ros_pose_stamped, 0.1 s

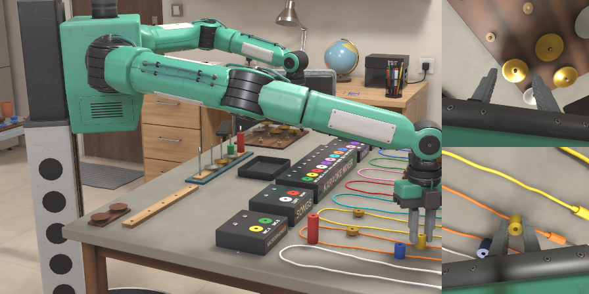R 701 -632 26, 1 -1 -100, 100 0 1, 21. L 647 281 59, 0 0 -100, -19 98 0, 56. Base. Camera 156 -1776 569, 11 96 -27, 99 -12 -2
right_pose: {position: {x: 0.7010, y: -0.6317, z: 0.0258}, orientation: {x: 0.706, y: 0.709, z: 0.000, w: 0.005}}
right_gripper: {position: 0.0207}
left_pose: {position: {x: 0.6469, y: 0.2811, z: 0.0594}, orientation: {x: 0.093, y: -0.996, z: 0.000, w: 0.001}}
left_gripper: {position: 0.0558}
base: {forward: 0.0000, left: 0.0000, turn_left: 0.000}

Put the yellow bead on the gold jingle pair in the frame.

right_pose: {position: {x: 0.6999, y: -0.6317, z: 0.0329}, orientation: {x: 0.706, y: 0.709, z: -0.001, w: 0.004}}
right_gripper: {position: 0.0105}
left_pose: {position: {x: 0.6470, y: 0.2810, z: 0.0594}, orientation: {x: 0.093, y: -0.996, z: 0.000, w: 0.001}}
base: {forward: 0.0001, left: -0.0001, turn_left: 0.000}
